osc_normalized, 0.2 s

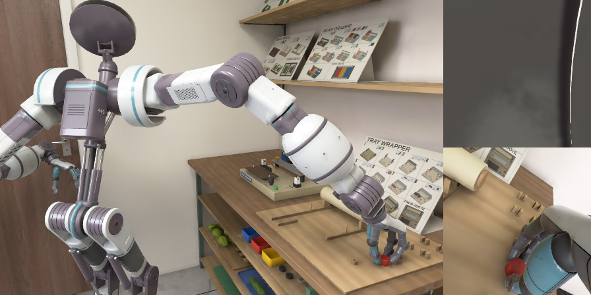R -120 -1026 851, 0 0 -100, 54 -84 0, 23, tips 21 37 153, 34 80 154, 9 81 154. L 154 340 844, -36 -28 -89, -25 95 -19, 93, tips 21 -1 153, 30 -115 154, 6 -115 154. Base. Camera -1045 -809 1397, 93 27 -24, 28 -96 -2

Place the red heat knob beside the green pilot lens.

[0.000, 0.000, 0.031, 0.000, 0.000, 0.000, 0.86, 0.000, 0.000, 0.000, 0.000, 0.000, 0.000, 0.000, 0.000, 0.000, 0.000, 0.000, 0.000, 0.000, 0.000, 0.000, -0.56, 0.000, 0.000, 0.000, 0.000, 0.000, 0.000, 0.000, 0.000, 0.000, 0.000, 0.000, 0.000]
